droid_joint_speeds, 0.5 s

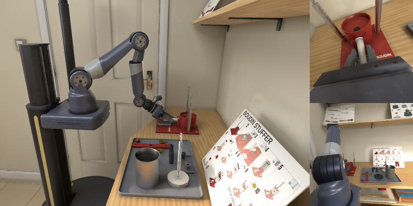R joints -21 63 111 -157 54 -4, 550 114 52, 87 0 -50, 1 -100 2, 34. Torso joints 555. Base. Camera 507 -1006 546, -5 94 -33, 100 6 2

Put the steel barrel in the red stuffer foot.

[0.08, -0.77, 0.41, 0.19, -0.50, -0.07, 0.33, 0.000, 0.000, 0.000, 0.000]
